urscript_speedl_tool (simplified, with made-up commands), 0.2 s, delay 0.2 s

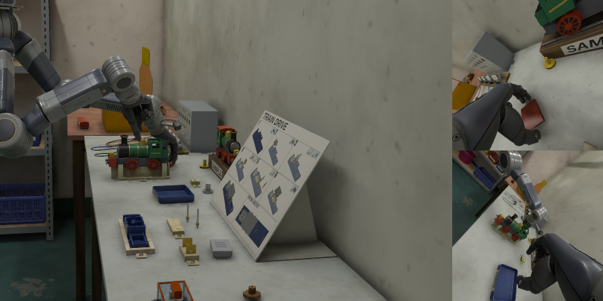R -231 314 1584, 25 94 21, -7 -20 98, 32, tips 14 14 124, 15 79 125, 6 43 74, -10 40 66, -21 39 60. L -195 497 1974, -11 99 6, -50 -1 -87, 67, tips 15 -6 124, 24 -88 126, 6 -87 125, -10 -40 66, -21 -39 59. Base. Camera 517, 1 22 98, 100 -5 0

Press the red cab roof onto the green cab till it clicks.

right: speedl(in_tool([0.000, 0.000, 0.000, 0.00, 0.00, 0.00]), a=5)
right: rq_move(170)
right: set_thumb([0.000, 0.000, 0.000])
right: set_index([0.000, 0.000, 0.000])
right: set_middle([0.000, 0.000, 0.000])
right: set_ring([0.000, 0.000, 0.000])
right: set_little([0.000, 0.000, 0.000])
left: speedl(in_tool([0.000, 0.000, 0.002, 0.00, 0.00, 0.00]), a=5)
left: rq_move(86)
left: set_thumb([0.000, -0.025, 0.002])
left: set_index([0.000, 0.020, 0.000])
left: set_middle([0.000, 0.022, 0.000])
left: set_ring([0.000, 0.000, 0.000])
left: set_little([0.000, 0.000, 0.000])
set_base([0.000, 0.000, 0.00])
